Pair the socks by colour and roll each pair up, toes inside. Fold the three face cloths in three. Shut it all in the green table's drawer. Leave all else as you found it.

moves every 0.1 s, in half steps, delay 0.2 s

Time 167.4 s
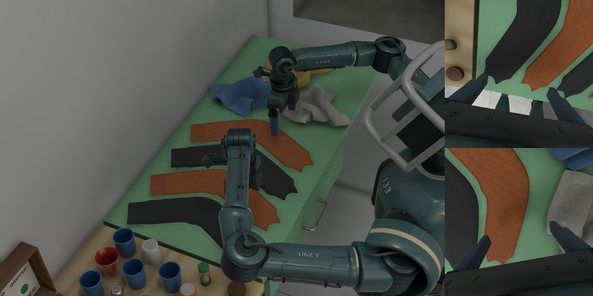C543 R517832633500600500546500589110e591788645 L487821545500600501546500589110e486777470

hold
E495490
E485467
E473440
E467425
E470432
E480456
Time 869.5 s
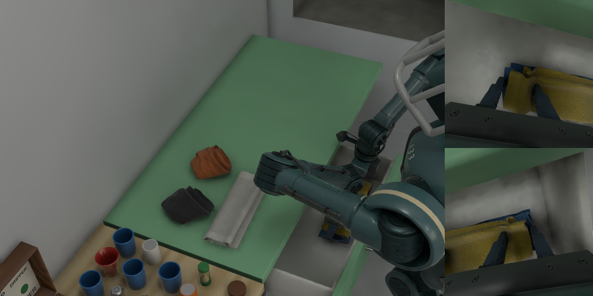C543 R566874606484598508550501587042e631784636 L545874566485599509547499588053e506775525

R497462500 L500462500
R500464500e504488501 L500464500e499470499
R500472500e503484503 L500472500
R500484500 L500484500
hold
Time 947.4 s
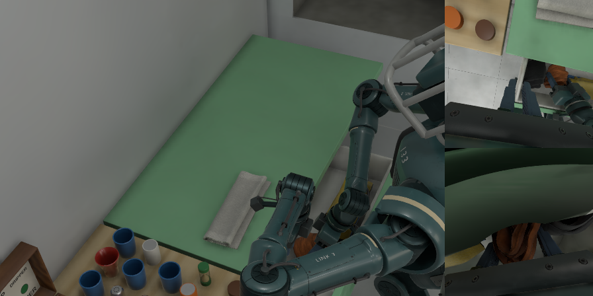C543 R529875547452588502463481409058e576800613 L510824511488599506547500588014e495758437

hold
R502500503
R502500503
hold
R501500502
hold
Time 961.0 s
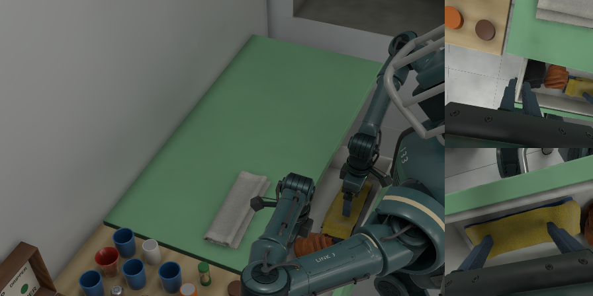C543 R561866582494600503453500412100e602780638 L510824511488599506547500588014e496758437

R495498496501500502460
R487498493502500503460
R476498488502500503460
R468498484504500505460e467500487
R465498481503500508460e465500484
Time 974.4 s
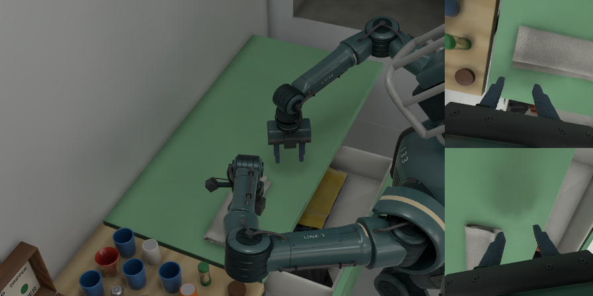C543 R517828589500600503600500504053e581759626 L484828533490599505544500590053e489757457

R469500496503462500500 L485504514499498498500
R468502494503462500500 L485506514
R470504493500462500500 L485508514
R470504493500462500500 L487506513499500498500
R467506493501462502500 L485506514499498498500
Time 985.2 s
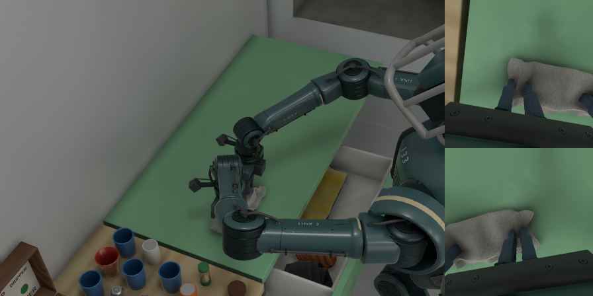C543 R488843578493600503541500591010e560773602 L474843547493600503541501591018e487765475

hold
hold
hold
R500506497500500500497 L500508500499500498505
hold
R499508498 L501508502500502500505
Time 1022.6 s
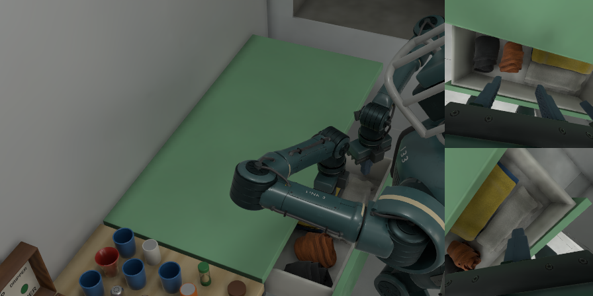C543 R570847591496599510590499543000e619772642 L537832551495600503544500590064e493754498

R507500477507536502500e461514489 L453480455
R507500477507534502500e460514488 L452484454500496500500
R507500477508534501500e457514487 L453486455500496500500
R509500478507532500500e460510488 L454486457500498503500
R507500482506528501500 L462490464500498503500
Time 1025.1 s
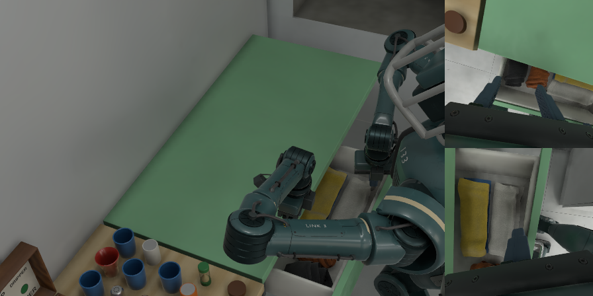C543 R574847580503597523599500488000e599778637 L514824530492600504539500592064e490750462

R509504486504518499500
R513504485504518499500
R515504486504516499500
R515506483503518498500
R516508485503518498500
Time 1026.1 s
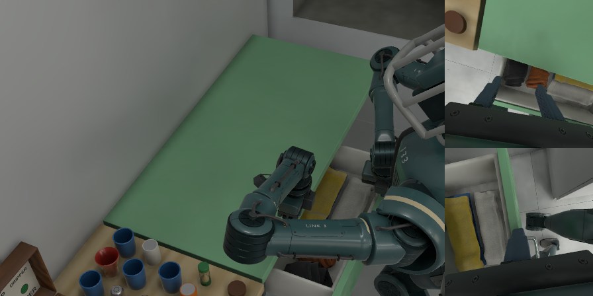C543 R581850572512595528591501458000e589786630 L514824530492600504539500592064e490750462

R510540493505502506500
R505538496502500506500
R502532499502498506500
R500522500
R498514501
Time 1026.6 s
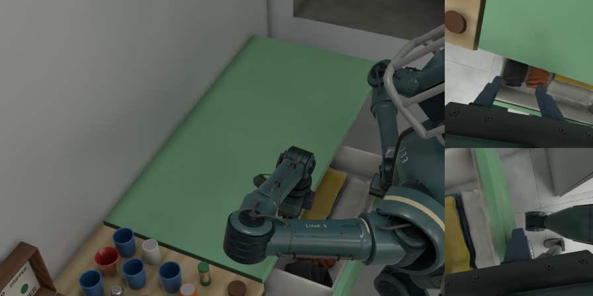C543 R585860569509595530589506455000e587794626 L514824530492600504539500592064e490750462

hold
R500502500501500502500
hold
hold
R498500501
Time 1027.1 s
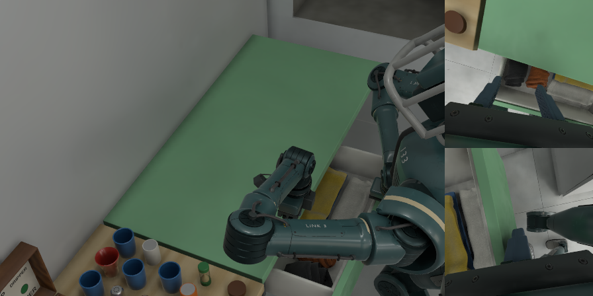C543 R585863569507595532589508456000e587796626 L514824530492600504539500592064e490750462

R492500503500498503500
R486502508501498504500
R481502512504498505500
R474502515506498508500
R462504519506496511500
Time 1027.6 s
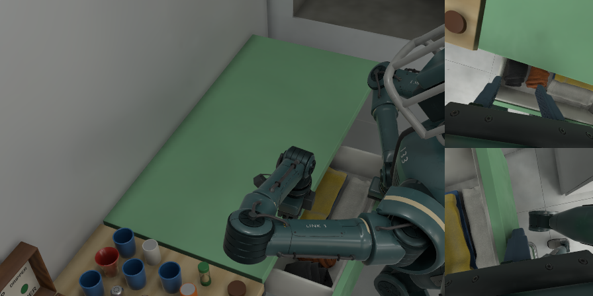C543 R583863571505595532590510457000e587795626 L514824530492600504539500592064e490750462

R457504523504496512500
R457506523504498515500
R458506524502496516500
R457506526501496517500
R457508526499498516500
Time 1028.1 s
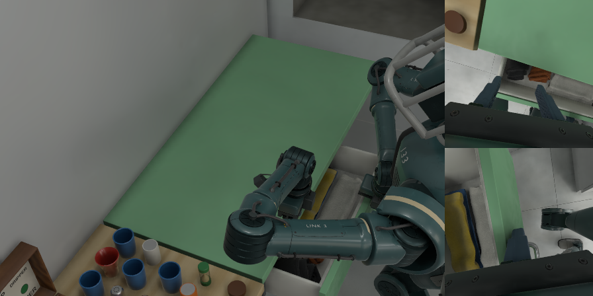C543 R574863575494593536589521460000e587793627 L514824530492600504539500592064e490750462

R459508526499498516500
R458506527501498517500
R458506527499498516500
R458506527499498516500e511484511
R459506526501498514500
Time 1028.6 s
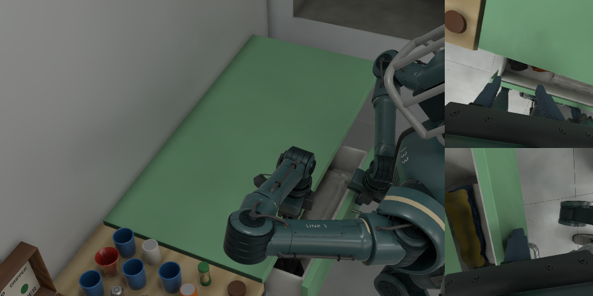C543 R564864581479592534587534463000e591789630 L514824530492600504539500592064e490750462

R459506526500500513500
R461508528499500511500
R461506528499500511500
R464506525500500510500
R469504522499500508500
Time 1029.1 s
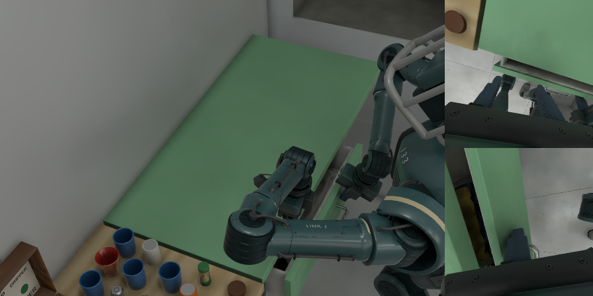C543 R554865586468589532583543464000e595786633 L514824530492600504539500592064e490750462

R473504518500500507500
R479504516
R487504513500502503500
R492504509
hold
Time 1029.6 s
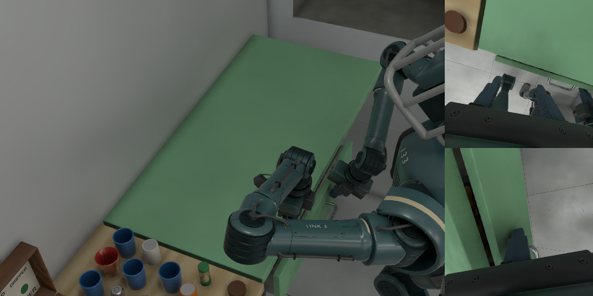C543 R548866589462587531580547464000e597785634 L514824530492600504539500592064e490750462

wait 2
R493504508
R492504509501500502500
R489504511
R484504512
R481504515503502500500
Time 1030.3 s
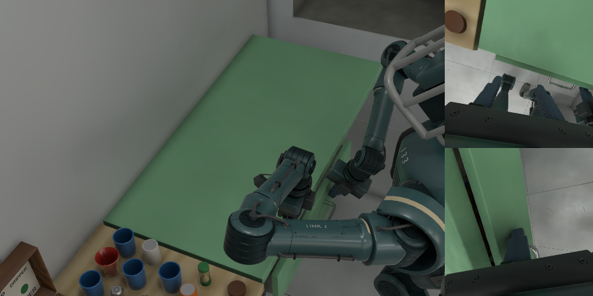C543 R547866590461587530580548464000e597785635 L514824530492600504539500592064e490750462

R481504515
R483504513501500502500
R484504512
R487504510501502502500
R490502507
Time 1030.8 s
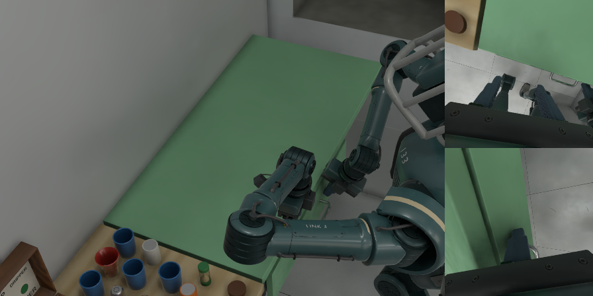C543 R543866592461587531580549464000e597785635 L514824530492600504539500592064e490750462

hold
hold
R492502506
R489502509
hold
hold
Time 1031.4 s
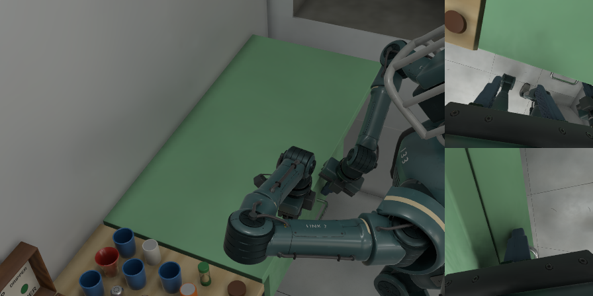C543 R542866593461587531579549464000e596785634 L514824530492600504539500592064e490750462

R510496500500500500500
R532490493499502496500e506490505
R551486484497502492500
R549486485497502492500
R531492491
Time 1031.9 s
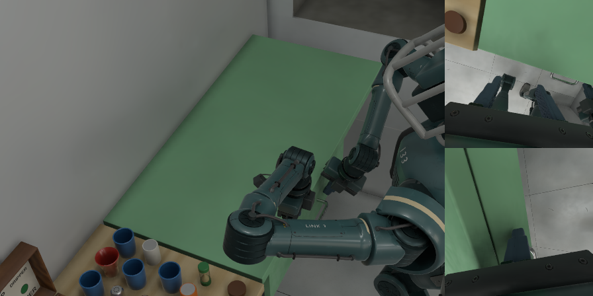C543 R545865592463588530580547463000e597783635 L514824530492600504539500592064e490750462

R510498497499500498500
hold
hold
R506492501498498497540
R514486502497496492540
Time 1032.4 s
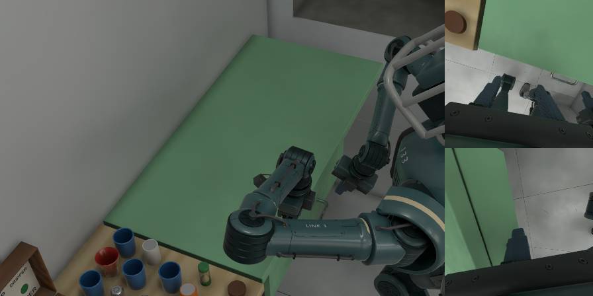C543 R552863590466589529582544462000e600783636 L514824530492600504539500592064e490750462

R525476506495496486540
R533468513491494482540
R535464516490492480540
R532464518491490479537
R530464520493488480500
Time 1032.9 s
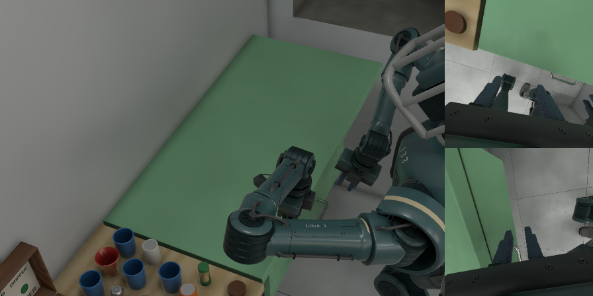C543 R557858592473593524587534463027e605777639 L514824530492600504539500592064e490750462

R528464524492486483500
R527466525492484483500
R524470525492484483500
R517478519496488488500e530478502
R511486514497494492500e518482501
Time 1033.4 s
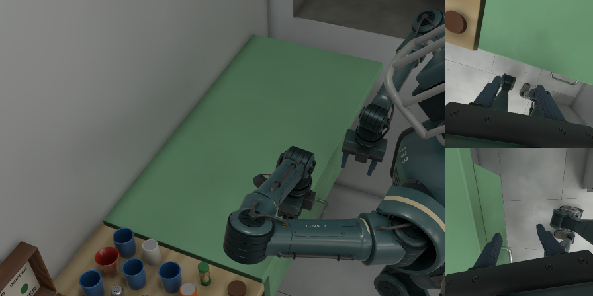C543 R566848597488598514595516473064e618766642 L514824530492600504539500592064e490750462

R505494506499498496500
R502498503
hold
R500500500
hold
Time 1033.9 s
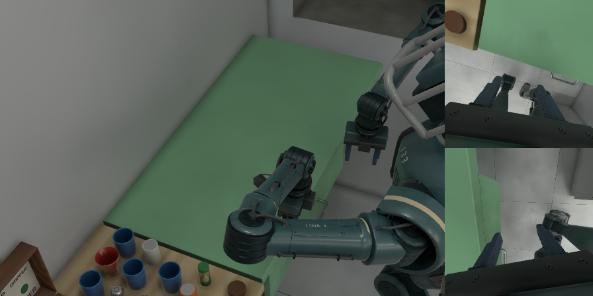C543 R568844601493599511597509478064e623762643 L514824530492600504539500592064e490750462

hold
hold
hold
hold
hold
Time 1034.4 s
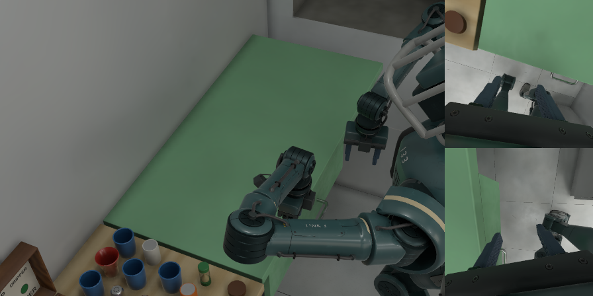C543 R568844601494599511597509478064e623762643 L514824530492600504539500592064e490750462

hold
hold
hold
hold
hold
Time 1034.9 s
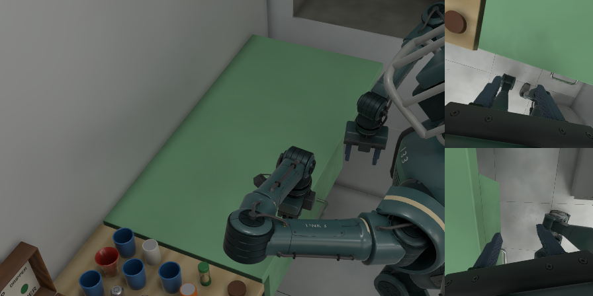C543 R568844601494599511597509478064e623762643 L514824530492600504539500592064e490750462

done
